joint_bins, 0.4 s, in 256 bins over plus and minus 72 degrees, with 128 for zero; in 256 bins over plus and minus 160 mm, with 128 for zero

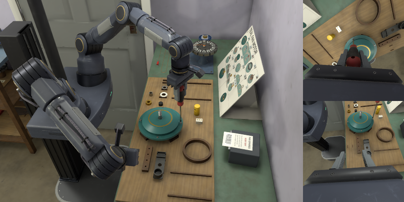R joints 50 26 9 78 15 93 -132, 389 -419 212, 1 71 -71, 100 -2 0, 50. L joints -33 62 8 47 -23 84 8, 543 -108 209, 0 0 -100, -56 -83 0, 33. Torso joints 530. Base. Camera 605 -986 958, -15 74 -66, 99 15 -6

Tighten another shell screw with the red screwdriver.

128 128 128 128 128 128 128 117 122 129 113 126 141 127 206 0 128 128 128 128
